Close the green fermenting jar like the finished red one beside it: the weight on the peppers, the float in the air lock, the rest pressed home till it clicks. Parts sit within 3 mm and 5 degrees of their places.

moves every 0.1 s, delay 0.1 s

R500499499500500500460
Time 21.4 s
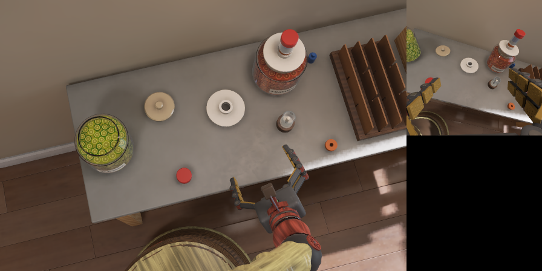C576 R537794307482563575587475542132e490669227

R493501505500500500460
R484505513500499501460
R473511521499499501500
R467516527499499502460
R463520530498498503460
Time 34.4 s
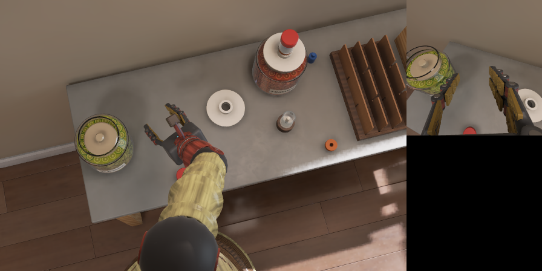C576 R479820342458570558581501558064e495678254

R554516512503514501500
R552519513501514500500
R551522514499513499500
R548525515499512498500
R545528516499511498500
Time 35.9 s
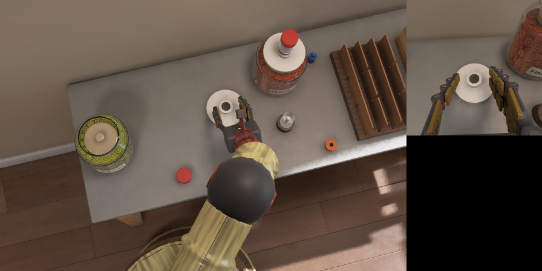C576 R522851358483569570597500524064e518704280

R498498499
R498498499
hold
hold
R499506502
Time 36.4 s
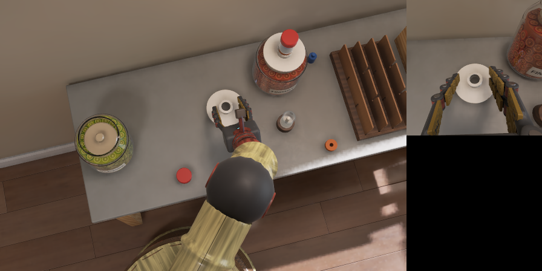C576 R522851358483569570597500524064e518704280

R498514505
R497518506
R498516506500500500486
R499511504
R499507502
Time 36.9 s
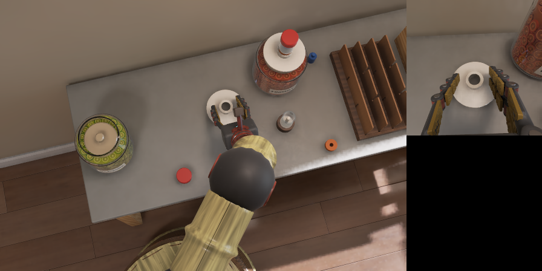C576 R521859362482569570597500524064e519710285

R499502500
hold
hold
R499500499500500500490
R499500499500500500490
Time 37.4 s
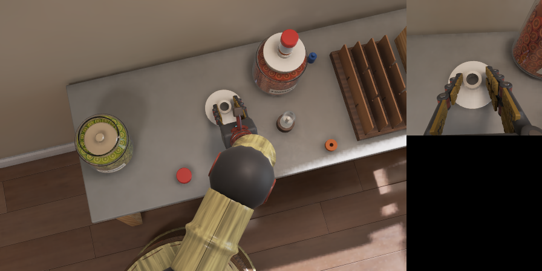C576 R521860362483569570597500524050e519712286

R499500499500500500460
R500500499500500501490
R500500499500500501490
R500500499500500500490
R500500499500500500490
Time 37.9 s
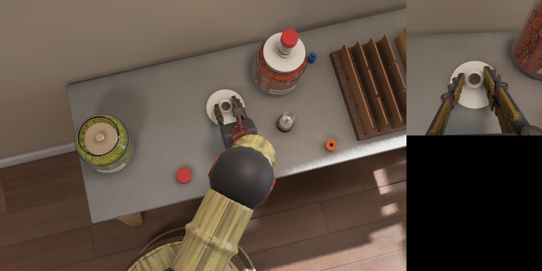C576 R521860362483569571597500524041e519712286

hold
hold
hold
hold
hold
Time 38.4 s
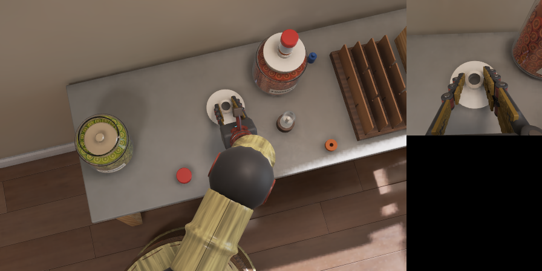C576 R521860362483569571597499524040e519712286

R497487498
R493473496500499500500
R484459494500497500500
R475456489500495500500
R469455488500494500500
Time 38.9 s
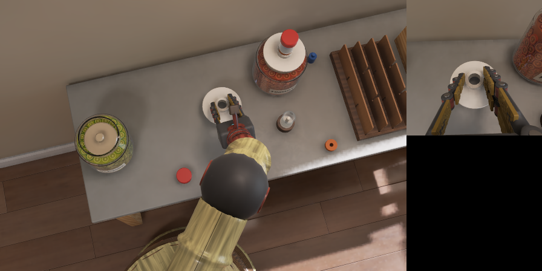C576 R516849361482569570597500526040e515704281

R466458487500493501500
R464461486500492501500
R462463485500491501500
R460464485500491501500
R458465484500491501500
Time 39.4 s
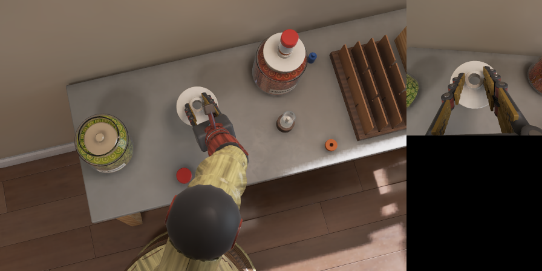C576 R498829354473569567593500538040e503688266

R457467483500491500500
R456470483500491500500
R455472483500491501500
R454474482500491501500
R452477481500491501500
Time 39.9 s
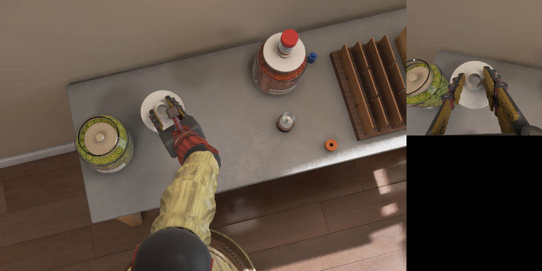C576 R475813346464569562586499551040e492677250

R451480481500491501500
R451484481500491501500
R450488481500492501500
R450495481500493501500
R453502482500493501500
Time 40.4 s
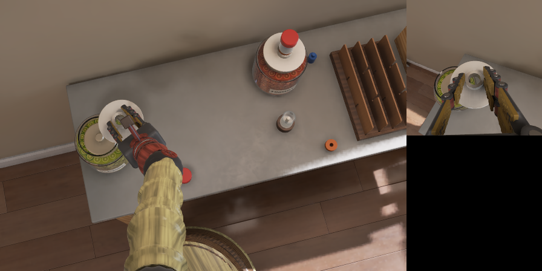C576 R449806337456570557579499562040e487673237

R463511485e494507508
R476516490500496502500
R489516495
R497511499
R501506499
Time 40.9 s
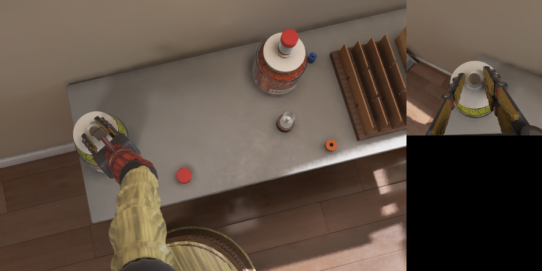C576 R435813332451569554574500567040e485677239

hold
hold
hold
hold
hold
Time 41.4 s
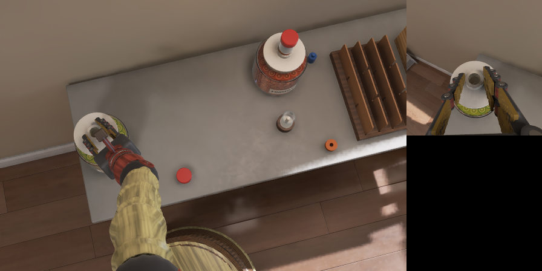C576 R435814332451569554574500567040e484678241

hold
hold
hold
R502498499
hold
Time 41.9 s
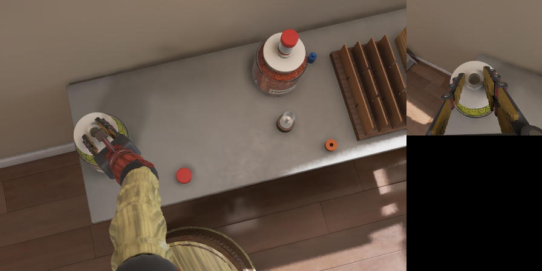C576 R435814332451569554574500567040e484678241

R502498500
hold
hold
R501504499501500500500
R501508499
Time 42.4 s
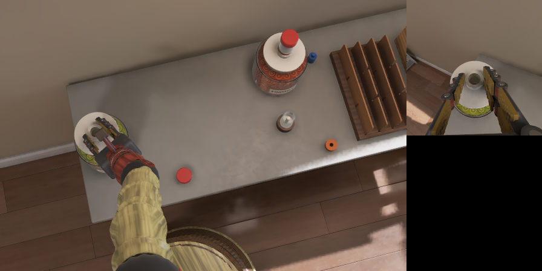C576 R436814332451569554574500567040e484678241

R501508499501500500500
R500504500
R500502500
R501501499
R501503499
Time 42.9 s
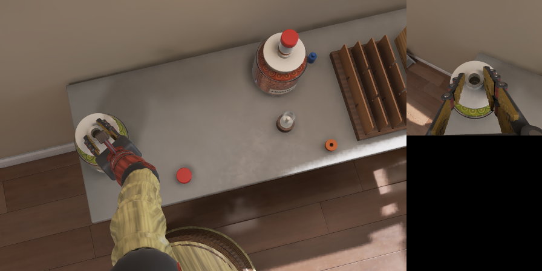C576 R435817332451568555574499567040e484680243

R501504499
hold
hold
R501499500
R501495500
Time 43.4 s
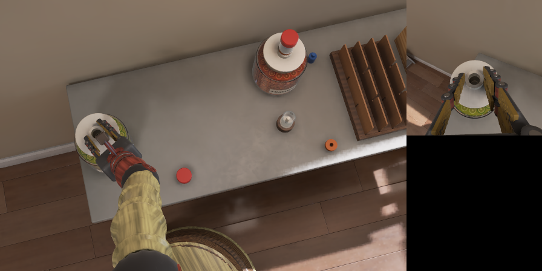C576 R436818332451568555574499567040e483681243

R501492499
R501489499
hold
R501496499
hold
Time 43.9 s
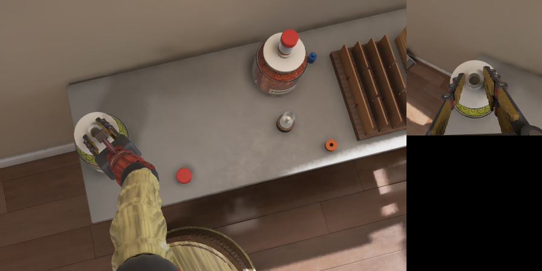C576 R435815332451568554574499567040e484679241

hold
hold
hold
hold
R501498499499500499500
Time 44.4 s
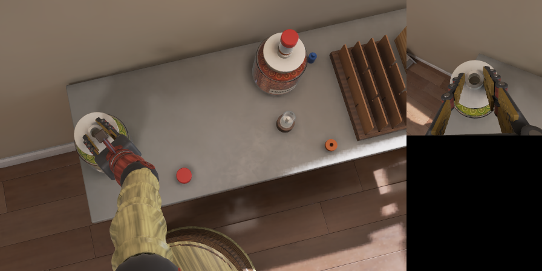C576 R435815332451568554574499567040e484679241

R501498499499500498500
R502498499498500498500
R502498499498500499500
hold
R501498500
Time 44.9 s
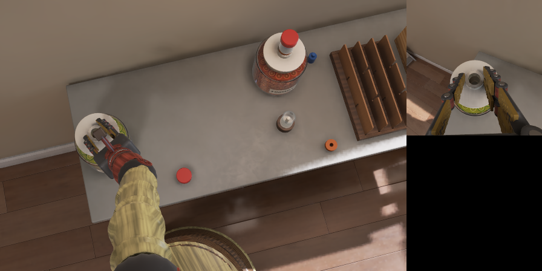C576 R436815332453571552574500567040e484677241

hold
hold
hold
hold
hold
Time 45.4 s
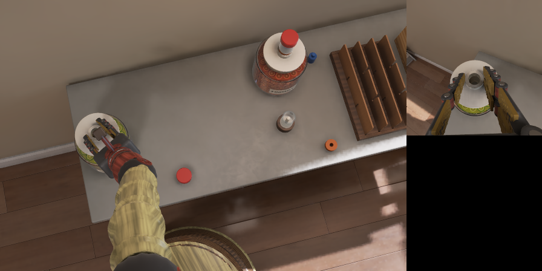C576 R436815332453571552574500567040e484677241

R501501499
R501504499
R501504500
R501503500
R501503499
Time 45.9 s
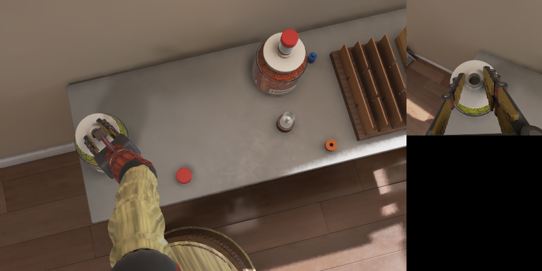C576 R436816332453571552574500567040e483678242

R501502499
R501501499
R501502499
hold
hold
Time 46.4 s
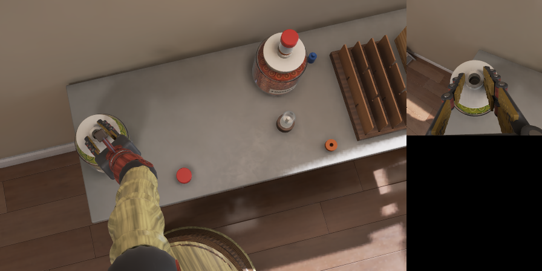C576 R436819332453571552574500567040e483679244

hold
R501503499500500499500
R501507499
R502509499
R502511499
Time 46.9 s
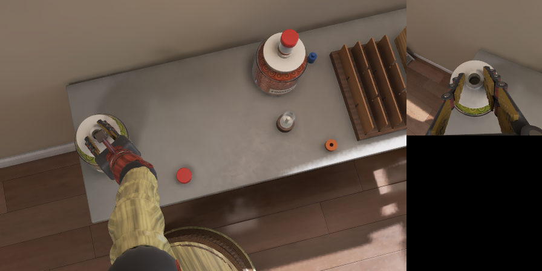C576 R436819332453571553574499567040e483680244

hold
hold
R501506499
R501502500
R501499500499500499500
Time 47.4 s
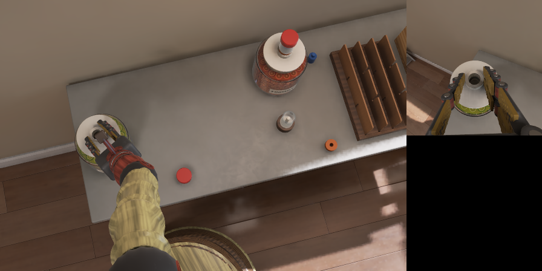C576 R436819332453571553574499567040e483680244

R501498500
R501497500
hold
hold
R501498500500500501513
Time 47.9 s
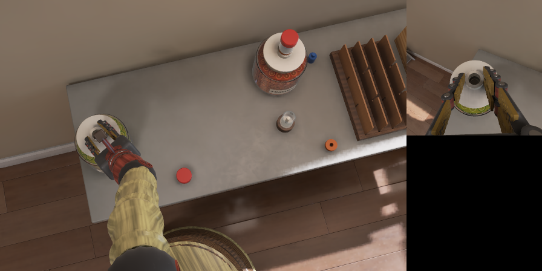C576 R436819332454571553574499567040e483680243

R501498500500500501516
hold
hold
hold
hold
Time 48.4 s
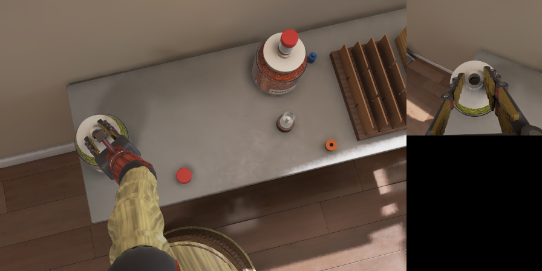C576 R435819332453571553574499567044e483680244

R501500499500500500500
hold
R501499499
hold
hold
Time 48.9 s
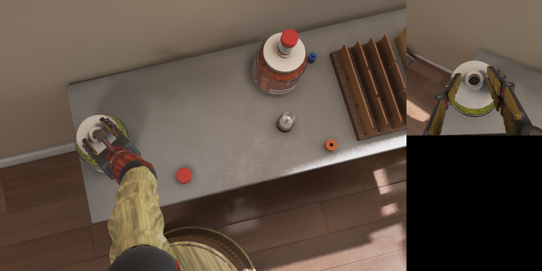C576 R436819332453571553574499567056e483680244

R504488496
R510477492
R523470490500502500500
R537471490500504500500
R548478492500505500500
